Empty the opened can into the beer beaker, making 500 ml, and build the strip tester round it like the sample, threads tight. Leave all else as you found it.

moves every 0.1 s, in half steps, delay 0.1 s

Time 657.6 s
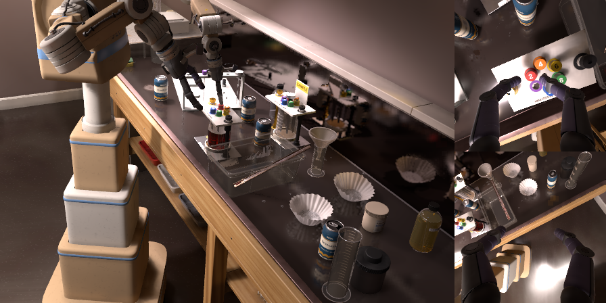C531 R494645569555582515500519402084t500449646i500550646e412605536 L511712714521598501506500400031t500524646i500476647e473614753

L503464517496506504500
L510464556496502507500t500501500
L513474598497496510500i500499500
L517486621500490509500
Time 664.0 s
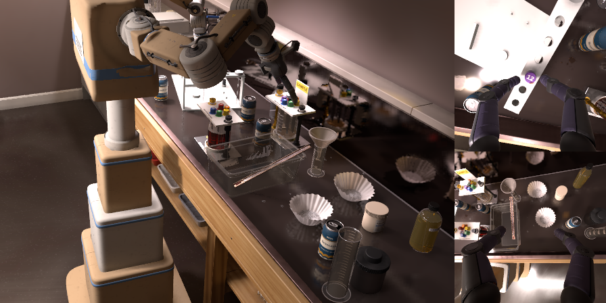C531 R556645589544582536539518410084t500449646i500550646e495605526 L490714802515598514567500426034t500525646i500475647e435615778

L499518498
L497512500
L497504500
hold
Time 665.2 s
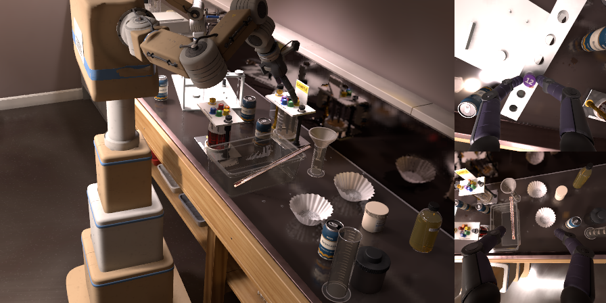C531 R556645589544582536539518410084t500449646i500550646e495605526 L491718802516598514567500426020t500517646i500481647e436618777

Lt500496498i500506498
Lt500491496i500515494
Lt500485492i500524488
Lt500483492i500526488
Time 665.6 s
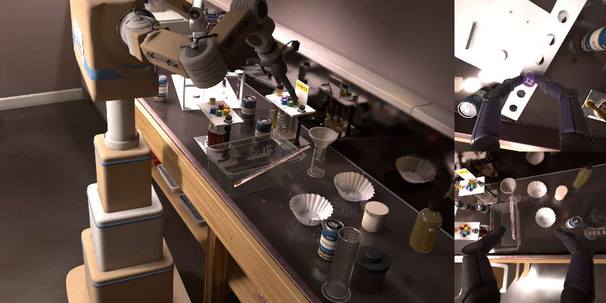C531 R556645589544582536539518410084t500449646i500550646e495605526 L491718802516598514567500426017t500516646i500482647e436618777

Lt500482492
L496494498
L496478498
L497456500
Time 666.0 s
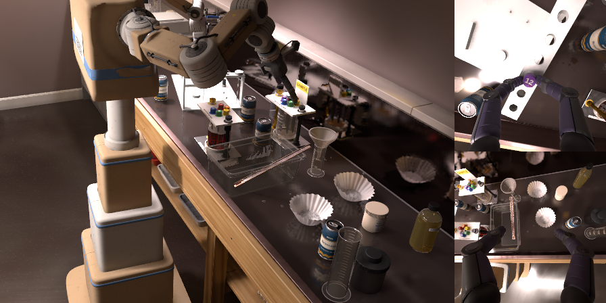C531 R556645589544582536539518410084t500449646i500550646e495605526 L491716802516598514567500426016t500515646i500483646e435617778

L497434500
L497418500
L497408500
L499406498
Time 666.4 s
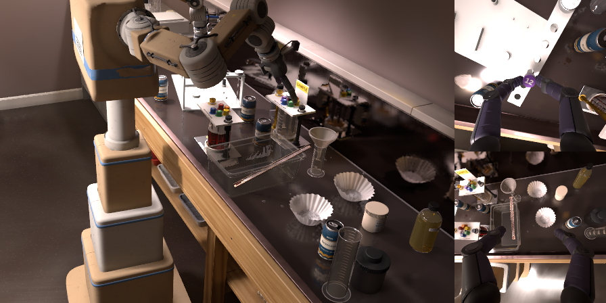C531 R556645589544582536539518410084t500449646i500550646e495605526 L491703802516598515567500426016t500515646i500483646e432610780

L496408498
L496406498
L501410486498490501500
L510420465498472501500
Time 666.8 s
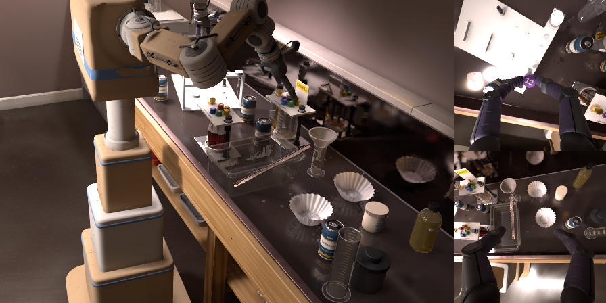C531 R556645589544582536539518410084t500449646i500550646e495605526 L491684802516598515568500427016t500515646i500483646e429600780

L523436434501470502500
L535462401501482502500e550466464
L539480380e554468458
L536488374e554468453
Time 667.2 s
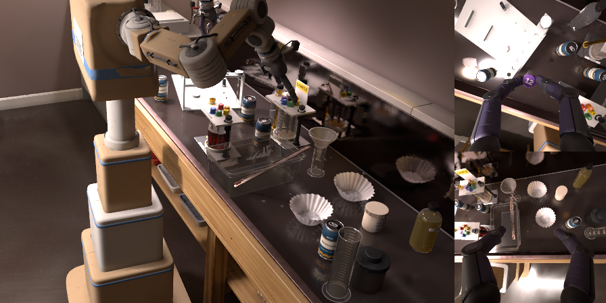C531 R556645589544582536539518410084t500449646i500550646e495605526 L497673786513598517579500439016t500515646i500483646e434592776

L531490374498502501500e553476451
L523492374498504501500e552482450
L517494372499506498500e549476444
L513494370499508498500e548478439
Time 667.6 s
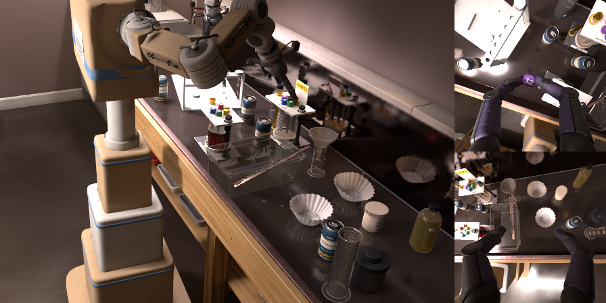C531 R557645589544582536539518410084t500449646i500550646e495605526 L503671759513598517578501437016t500515646i500483646e445587766

L507496373498510501500e549486437
L504498372498510501500e545484429
L499502373497508500500e543484423
L492508374e542496422
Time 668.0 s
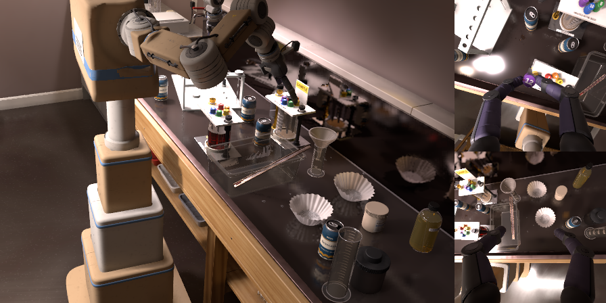C531 R557645589544582536539518410084t500449646i500550646e495605526 L505671728514598516573501432016t500515646i500483646e457581748

L491520391499494498500
L490540422500480500500
L494546458497478500500
L496538485497486500500
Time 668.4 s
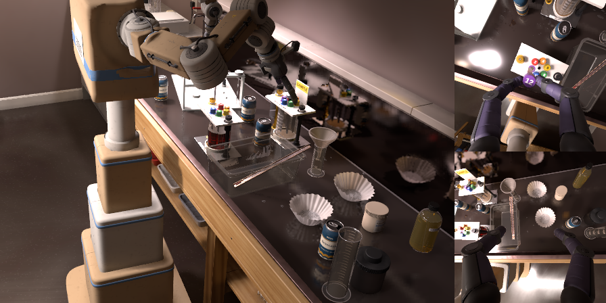C531 R557645588544582536539519410084t500449646i500550646e495605526 L504679710512598517579501439016t500515646i500483646e465586735

L496522501
L494512502
L496504501
hold
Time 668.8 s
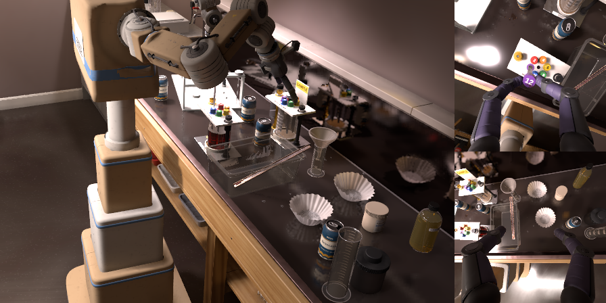C531 R556645589544582536539518410084t500449646i500550646e495605526 L504682710512598517581500441016t500515646i500483646e466588735

hold
hold
hold
hold
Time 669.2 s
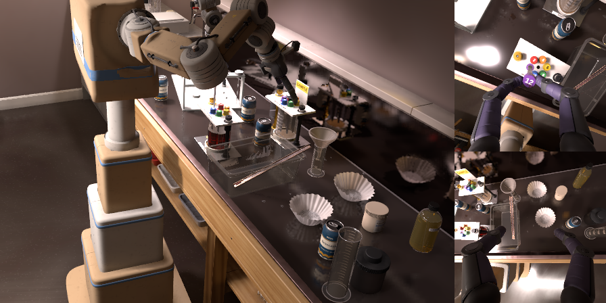C531 R557645589544582536539519410084t500449646i500550646e495605526 L504683710512598517581500441016t500515646i500483646e466589735

hold
L495498504
hold
hold
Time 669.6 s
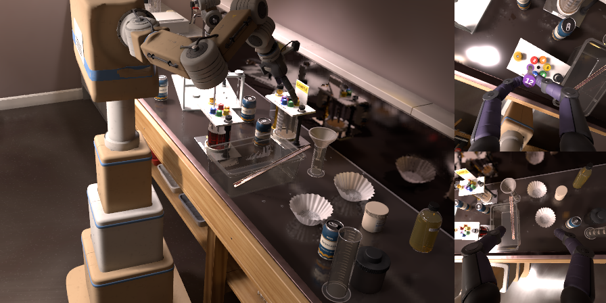C531 R557645589544582536539518410084t500449646i500550646e495605526 L504683711512598517581500441016t500515646i500483646e466588735

hold
L496500501
L496504501
L496510501
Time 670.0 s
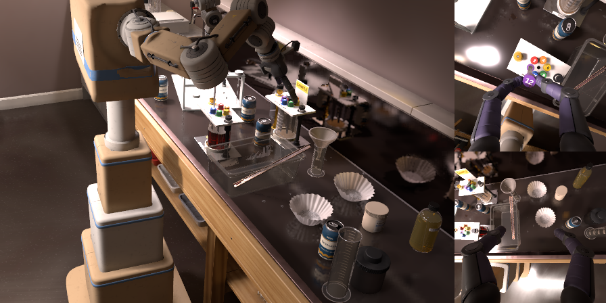C531 R557645589544582536539519410084t500449646i500550646e495605526 L504683711512598517581500441016t500515646i500483646e466589736

L496516501
L496526501
L498538501
L497562503
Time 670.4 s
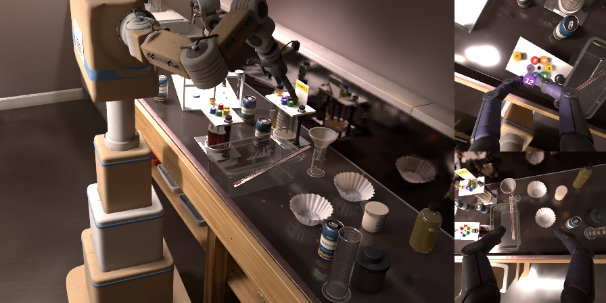C531 R556645589544582536539518410084t500449646i500550646e495605526 L504689711512598517581500441016t500515646i500483646e467593735

L496582501
L496590501
L497582500
L497562500
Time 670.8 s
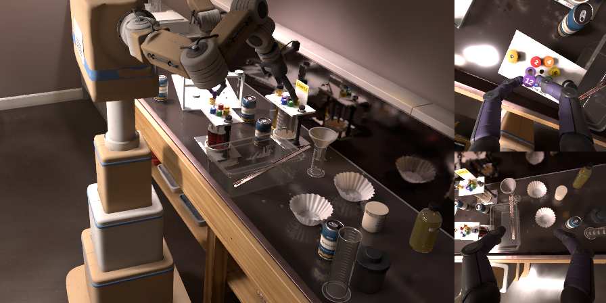C531 R557645589544582536539518410084t500449646i500550646e495605526 L504708710512598517581500441016t500515646i500483646e470606733

L496538501
L496522501
L497510503
hold
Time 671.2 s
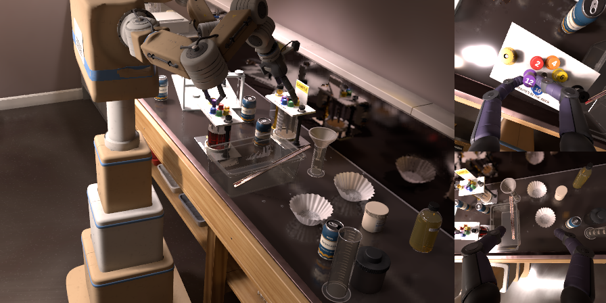C531 R556645589544582536539518410084t500449646i500550646e495605526 L504714711512598517581500441016t500515646i500483646e470611732

hold
hold
hold
L496500501
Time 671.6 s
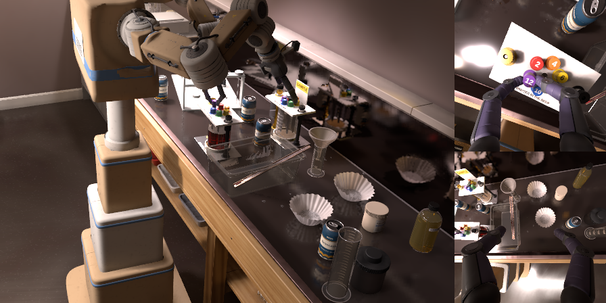C531 R557645589544582536539519410084t500449646i500550646e495605526 L504714711512598517581500441016t500515646i500483646e470611732

L496502501
L497504500
L497506500
L497510500
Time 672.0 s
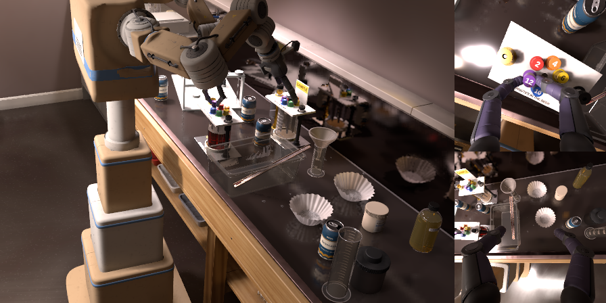C531 R557645589544582536539518410084t500449646i500550646e495605526 L504715710512598517581500441016t500515646i500483646e470612732

L496512501e502522496
L497512503e498524501
L497510503500500500500
L497508503
